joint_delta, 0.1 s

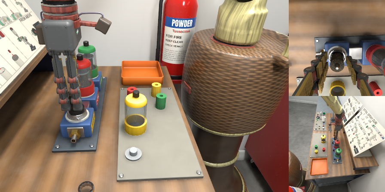R joints -20 25 24 85 0 44 31, 614 216 968, 1 0 -100, -19 -98 0, 43. Torso joints 266. Camera 580 672 1242, -25 -81 -53, -96 27 3

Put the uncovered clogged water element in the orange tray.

R500499500500500500500473
